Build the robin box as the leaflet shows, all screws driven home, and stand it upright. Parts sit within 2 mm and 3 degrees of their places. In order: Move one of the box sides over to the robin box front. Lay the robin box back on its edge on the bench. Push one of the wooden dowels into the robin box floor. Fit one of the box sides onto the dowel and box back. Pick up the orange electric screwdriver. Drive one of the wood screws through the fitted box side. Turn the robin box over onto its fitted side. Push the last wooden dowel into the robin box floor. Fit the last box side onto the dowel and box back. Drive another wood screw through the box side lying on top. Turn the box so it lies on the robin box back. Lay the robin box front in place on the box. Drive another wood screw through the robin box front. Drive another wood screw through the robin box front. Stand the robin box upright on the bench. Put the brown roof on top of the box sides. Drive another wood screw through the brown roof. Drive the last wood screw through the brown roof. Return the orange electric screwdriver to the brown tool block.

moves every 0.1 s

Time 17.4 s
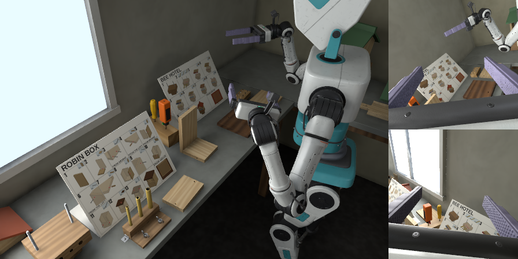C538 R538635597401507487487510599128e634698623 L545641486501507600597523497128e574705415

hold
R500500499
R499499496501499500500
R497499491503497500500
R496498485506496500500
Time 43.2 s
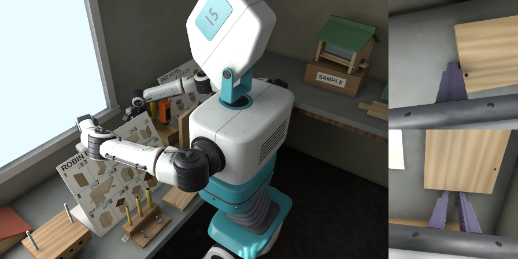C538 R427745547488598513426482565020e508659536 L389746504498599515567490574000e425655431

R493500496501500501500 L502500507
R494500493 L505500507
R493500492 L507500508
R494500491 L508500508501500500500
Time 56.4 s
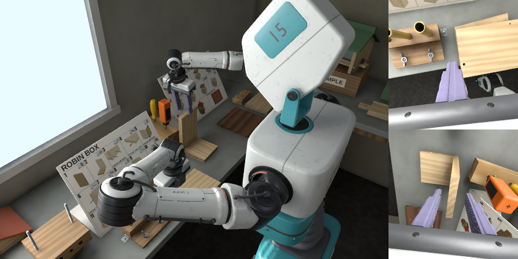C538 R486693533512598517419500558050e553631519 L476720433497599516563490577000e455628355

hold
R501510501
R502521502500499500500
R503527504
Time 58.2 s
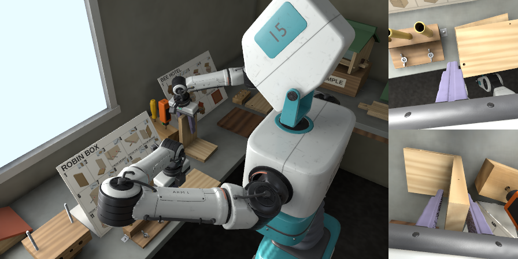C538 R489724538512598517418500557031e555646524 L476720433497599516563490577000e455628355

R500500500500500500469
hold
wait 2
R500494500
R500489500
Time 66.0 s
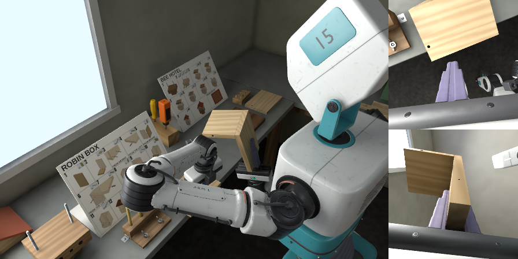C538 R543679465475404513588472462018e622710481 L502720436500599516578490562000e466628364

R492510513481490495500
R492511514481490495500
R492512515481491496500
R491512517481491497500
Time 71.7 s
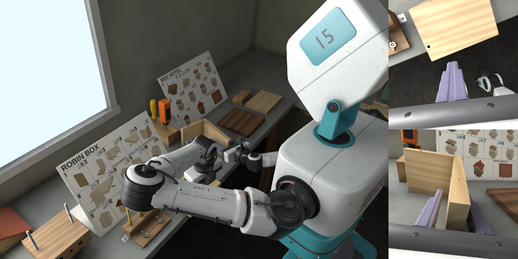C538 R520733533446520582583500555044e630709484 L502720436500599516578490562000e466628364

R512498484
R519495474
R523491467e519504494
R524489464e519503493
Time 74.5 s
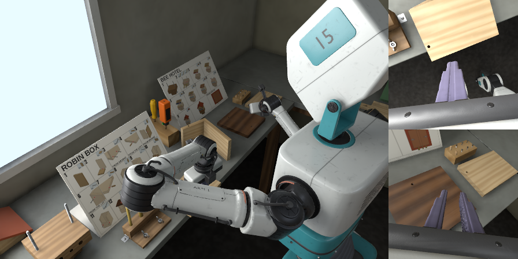C538 R574725583491564576599495516026e616713474 L502720436500599516578490562000e466628364

R520498547493504502500e467473525
R516498537495504502500e480475524
R511498526497503501500e490482518
R506499513e496490510
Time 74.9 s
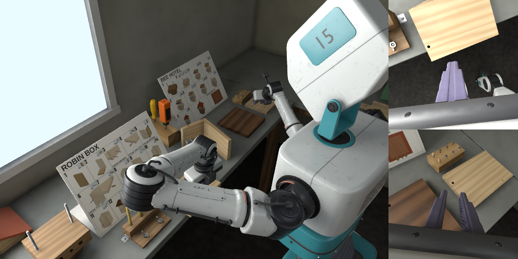C538 R582725600492571570599500511026e607703485 L502720436500599516578490562000e466628364

R502499504500500500500e499497502
hold
hold
B501500500
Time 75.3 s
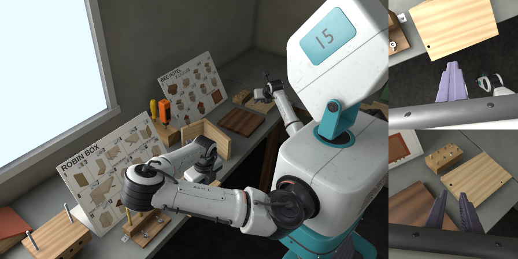C538 R582724601492571570599500511026e606702485 L502720436500599516578490562000e466628364

B510500500
B524500500
B539500500
B547500501
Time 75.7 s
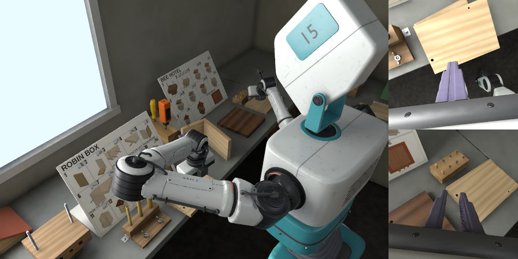C538 R574724610492571570599500512026e600702492 L494720445500599516578490562000e460628371

B546500501
B536500500
B521500500
hold
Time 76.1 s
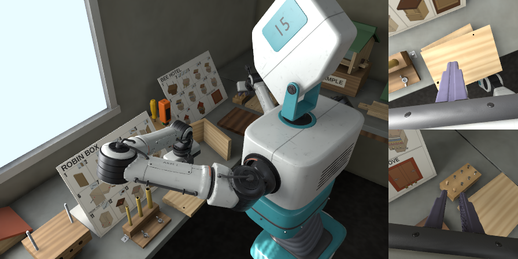C538 R564725621492571570599500512026e589702505 L485720456500599516578490562000e449628383

hold
hold
hold
hold
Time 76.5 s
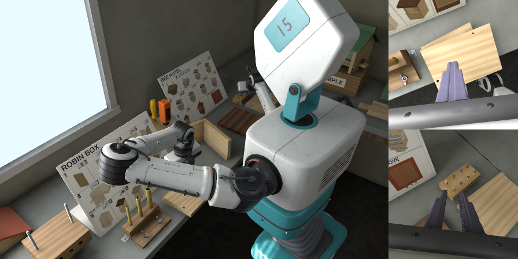C538 R565725620492571570599500512026e589702504 L485720455500599516578490562000e449628383

hold
hold
R500505510e495494504
R499510520e490487509
R498513524e488481513
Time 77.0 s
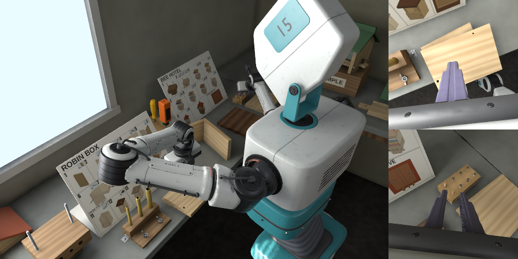C538 R565727624492571570599500512026e587699507 L485720455500599516578490562000e449628383

R498514525e489478514
R498514518e491483511
R499514510e493490505
R499513505e496495502
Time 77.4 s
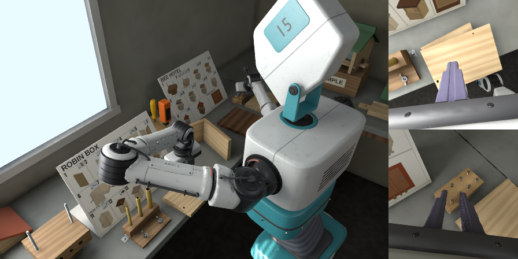C538 R564733632492571570599500512026e583692512 L485720455500599516578490562000e449628383

R499512503e498497501
R500507501e499499500
hold
R500500500
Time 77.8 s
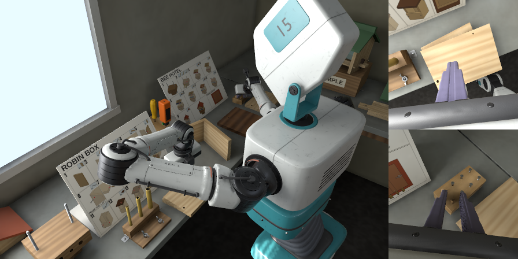C538 R564736633492571570599500512026e583691512 L485720455500599516578490562000e449628383

R500500500500500500474
R500500500
hold
hold
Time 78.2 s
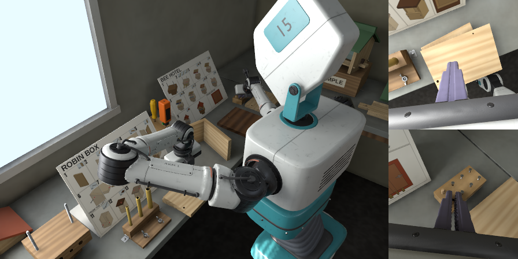C538 R564736633492571570599500512006e583691512 L485720455500599516578490562000e449628383

R500500500
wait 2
R500491500e494496499
R500483500e489493498
R500480500e488491499
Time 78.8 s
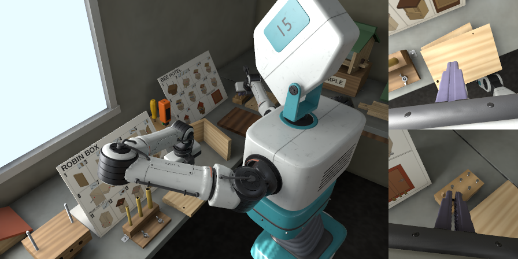C538 R564732633492571570599500512006e580689512 L485720455500599516578490562000e449628383

R500483500e488491499
R501490501e493494500
R500497500
hold
hold
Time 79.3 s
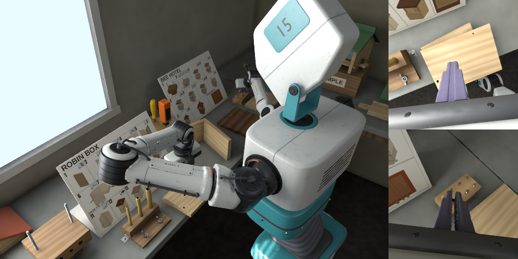C538 R564728633492571570599500512006e577687511 L485720455500599516578490562000e449628383

hold
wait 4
Re497498499
R501500500e491493498
Re487489498
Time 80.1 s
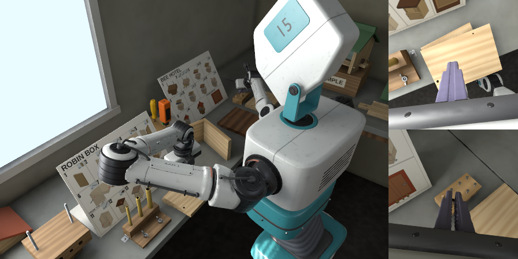C538 R564728633492571570599500512006e575686511 L485720455500599516578490562000e449628383

Re487487498
Re488487499
Re488486499
Re490487500
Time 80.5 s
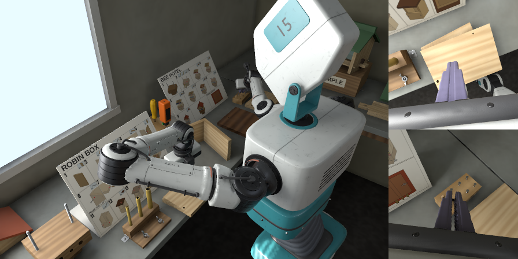C538 R564728633492571570599500512006e570680511 L485720455500599516578490562000e449628383

hold
R500500500
hold
hold
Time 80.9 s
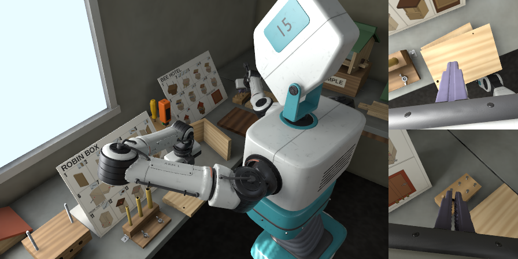C538 R564728633492571570599500512006e569678511 L485720455500599516578490562000e449628383

R500492500
R500483500
R500475500
R500472500
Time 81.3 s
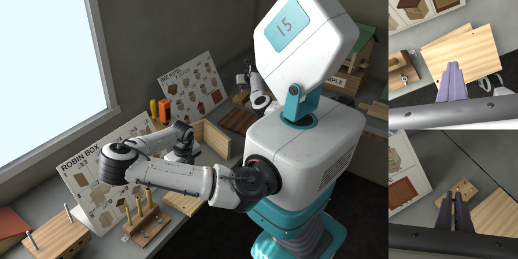C538 R564720633492571570599500512006e567676511 L485720455500599516578490562000e449628383

R500474500
R500482500
R500491500
hold
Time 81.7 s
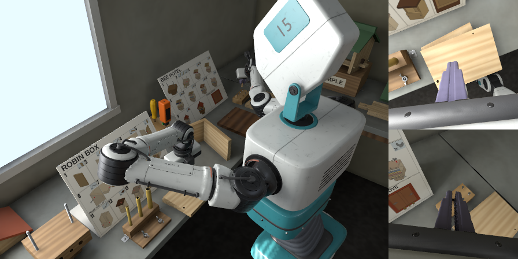C538 R564713633492571570599500512006e566672511 L485720455500599516578490562000e449628383

hold
R501500500502499496500
R503500501505498490500
R505500501507498484500
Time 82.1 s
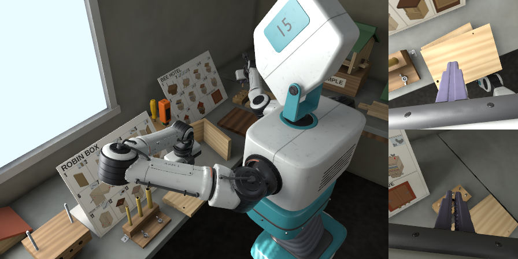C538 R565713633498568573598489513006e565674510 L485720455500599516578490562000e449628383

R506500501509497479500
R506499501511496476500
R507498502512496474500
R507498502513496473500
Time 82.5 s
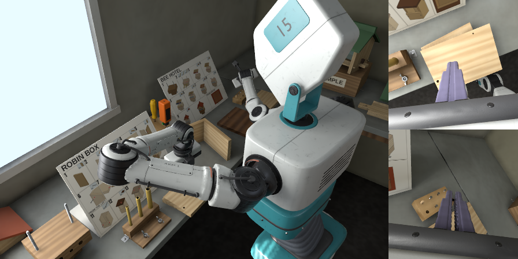C538 R568712634517553583586451514006e564682504 L485720455500599516578490562000e449628383

R507497502513495474500
R506497501512495474500
R505496501512496474500
R504496500512495474500
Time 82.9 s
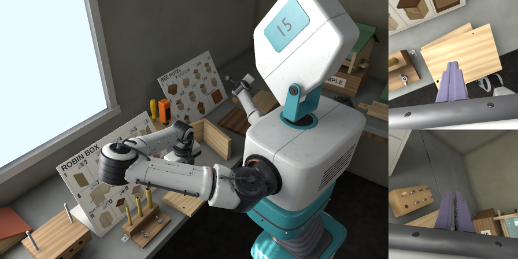C538 R570711634527527592558419507006e569693499 L485720455500599516578490562000e449628383

R502495498512495473500
R500493495513494474500
R498490492513494474500
R494488489513493474500
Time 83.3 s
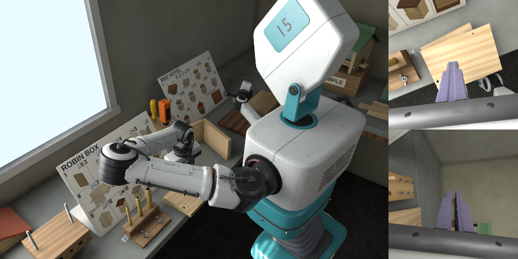C538 R570707631524499597519402494006e580703496 L485720455500599516578490562000e449628383

R492486486513492475500
R489484482514492475500
R487483480514491475500
R485482478513491475500
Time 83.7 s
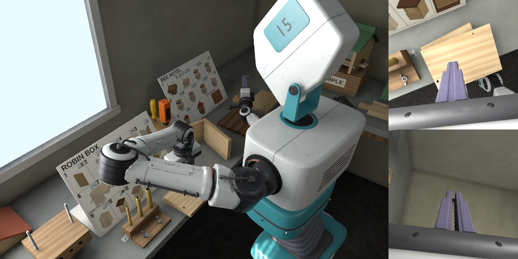C538 R564700623505474596483405475006e593712492 L485720455500599516578490562000e449628383

R483482476513491475500
R483482476513490476500
R483483476513490476500
R483484475514490475500
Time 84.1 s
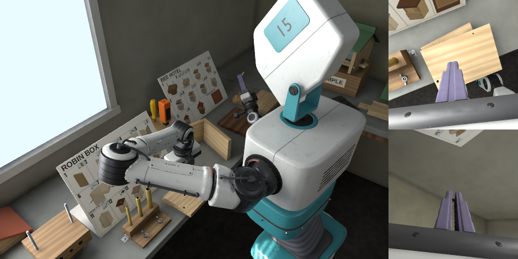C538 R556693612478459589454424454006e609717489 L485720455500599516578490562000e449628383

R483485474514490475500
R484487472514490476500
R486490470515489477500
R488494467517489478500
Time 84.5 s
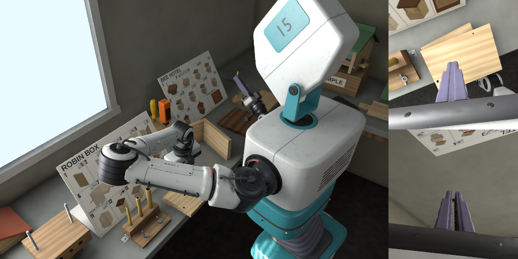C538 R549688599449455573440457432006e629715491 L485720455500599516578490562000e449628383

R490498465518488480500
R492503462518487481500e545471519
R494506460519486481500
R495508459520486482500
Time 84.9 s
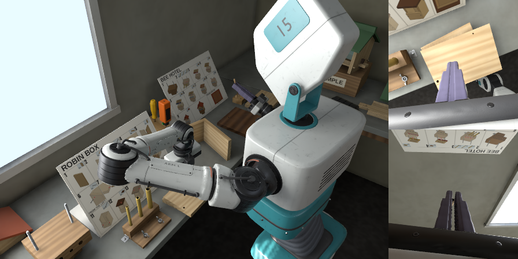C538 R545690582423458548448496414006e648703498 L485720455500599516578490562000e449628383

R496510459521486484500
R496511460521486485500
R495511463522487485500
R492509467524489486500
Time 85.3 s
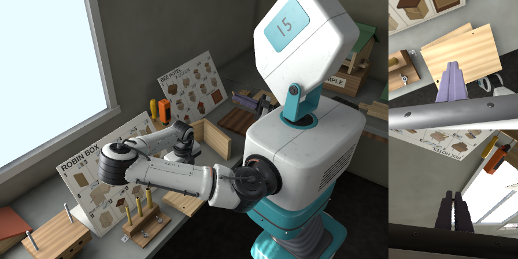C538 R542695564407468519470536412006e657692504 L485720455500599516578490562000e449628383

R490507471524490487500
R488506475525490487500
R486504479526491487500
R484503483526493488500
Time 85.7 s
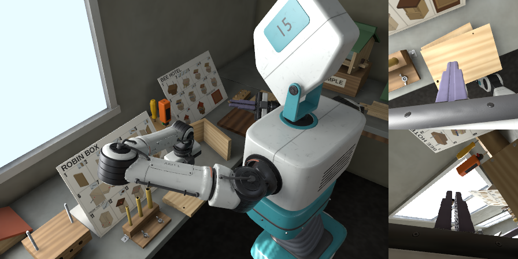C538 R536697554401486496492571430006e658684509 L485720455500599516578490562000e449628383

R483503486526493489500
R482503488527493490500
R482503488527493490500
R483503488526494490500
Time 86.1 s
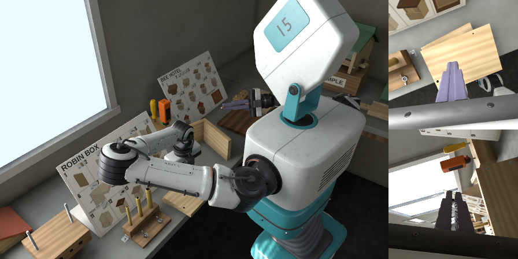C538 R528699548402506484512593465006e654679515 L485720455500599516578490562000e449628383

R484503489526494489500
R484503489527494489500
R484503490527494490500
R484503490527493490500
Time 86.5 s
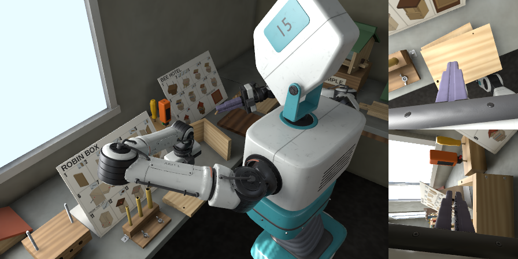C538 R521700544406530482529595507006e651672521 L485720455500599516578490562000e449628383

R484503490527493489500
R484504491527494489500
R484504492527494490500
R484503492527493490500
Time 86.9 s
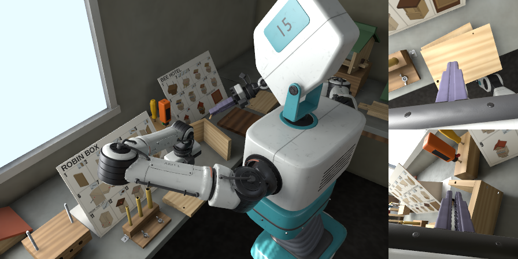C538 R514702540415551490541578547006e645666526 L485720455500599516578490562000e449628383

R484502492527493489500
R485502493527494489500
R485502494527494490500
R485501495527494490500
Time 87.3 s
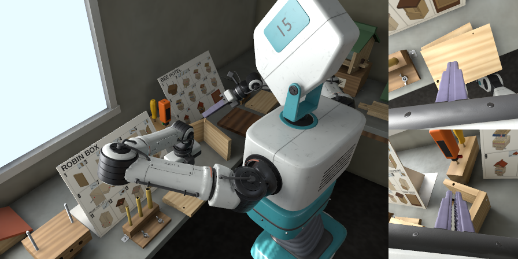C538 R506702536425566506545544577006e634663530 L485720455500599516578490562000e449628383

R485501495527494490500
R485500495525494491500
R487499496522495492500
R490498497517496494500
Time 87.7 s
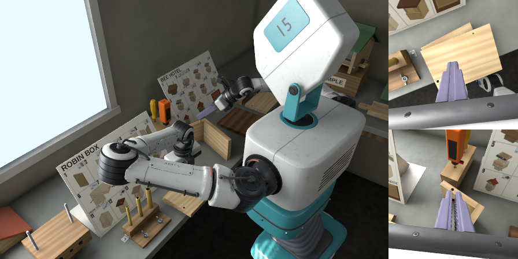C538 R500702534433570525542508591006e620662533 L485720455500599516578490562000e449628383

R494499498511497496500
R497500499505499498500
R499500500501500499500
hold
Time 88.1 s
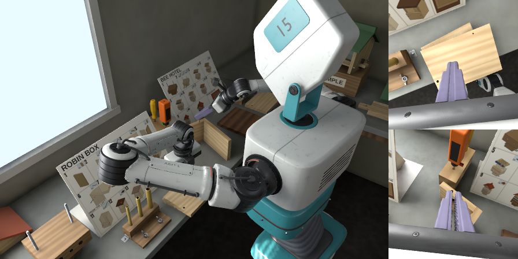C538 R499702534435571529540500591006e615661533 L485720455500599516578490562000e449628383

hold
R490504503
R480508508
R475511509e479502498
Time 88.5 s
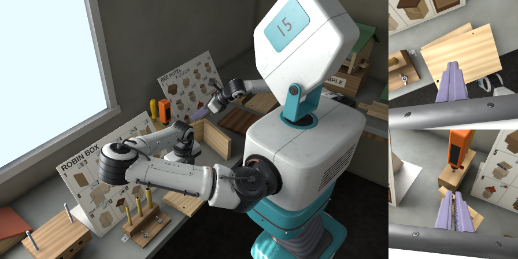C538 R493704536436571528540500591006e611662533 L485720455500599516578490562000e449628383

R476511509
R485511506
R495511502
R499507500
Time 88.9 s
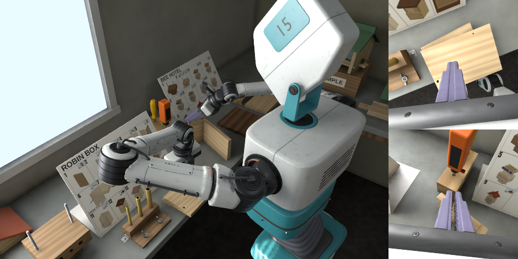C538 R488709539435571529540500591006e605664532 L485720455500599516578490562000e449628383

R500502500
hold
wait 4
R500499501
hold
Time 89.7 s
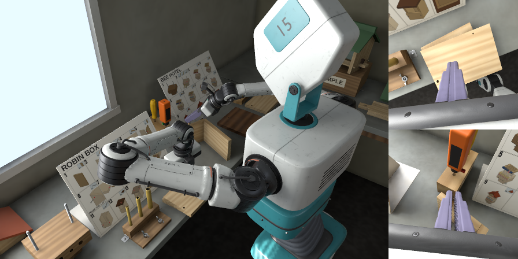C538 R488709539435571529540500591006e605664532 L485720455500599516578490562000e449628383

hold
hold
R500504500
R500507500
R500508500
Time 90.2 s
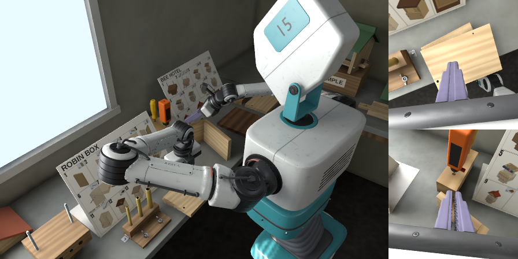C538 R488711539435571529540500591006e605664532 L485720455500599516578490562000e449628383

R500507500
R501509500
R501511500
R501510500
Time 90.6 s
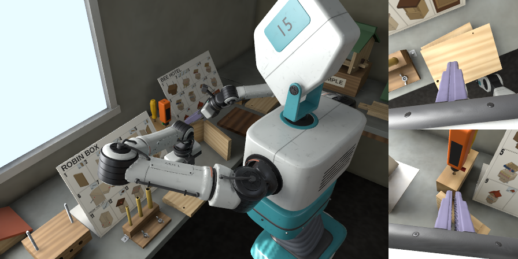C538 R488712539435570529540500592006e606666532 L485720455500599516578490562000e449628383

hold
hold
R501505500
R501502500499500499511
R501501500
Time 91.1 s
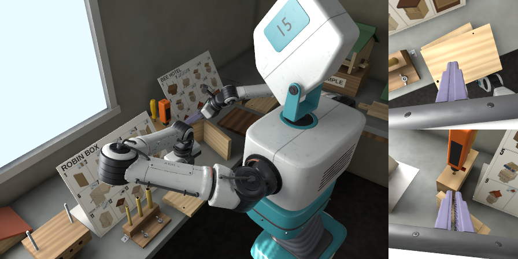C538 R488712539435570529540500592006e606666532 L485720455500599516578490562000e449628383

hold
hold
hold
hold
R499498500
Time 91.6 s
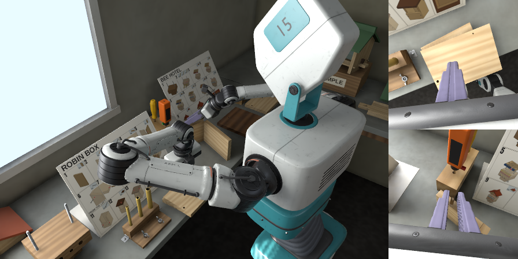C538 R488712539435570528540500592017e606666532 L485720455500599516578490562000e449628383

R499488500500500499500
R500479500499500498496
R501485500496500492500
R501496500494501485491
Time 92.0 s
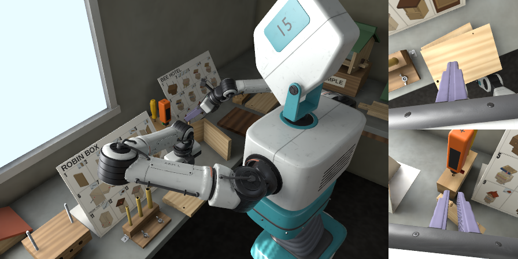C538 R488706539439575526540500591013e603661532 L485720455500599516578490562000e449628383

R500502499492500479500
R501503499490500475494
R502502499489500475500
R503501498490500478500
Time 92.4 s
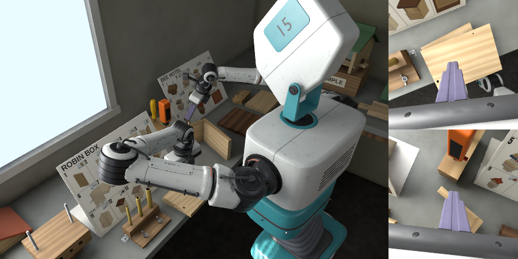C538 R488707538469594513541500591000e584653528 L485720455500599516578490562000e449628383

R503503499493500483500
R502507500496500489500
R501512501498500495500
R501516501
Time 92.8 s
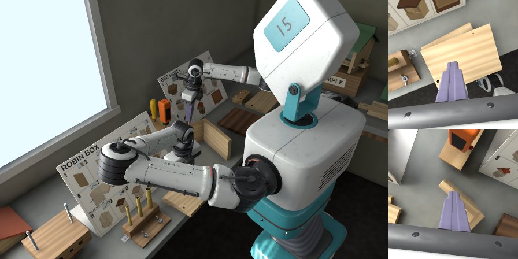C538 R489710538487599505540501592000e572650521 L485720455500599516578490562000e449628383

R501517500501501500500
R502518499
R503524499
R504528498
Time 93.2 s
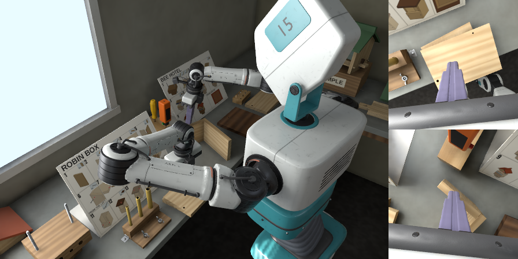C538 R489713538485599507541500591000e573652522 L486719455500599516578490562000e449628383

R505531497
R506534496498500497500
R507533496
hold
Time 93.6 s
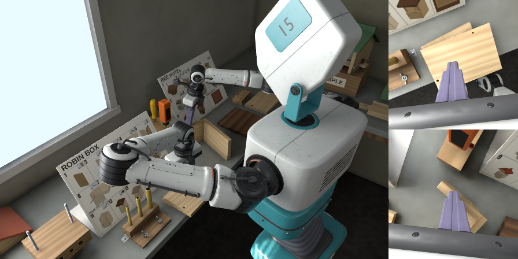C538 R489714538484598508541499591000e574653523 L486719454500599517578490562000e449628383

hold
R505518497 L499492502
R505504499 L499480502
R509489504498500497500 L499469501
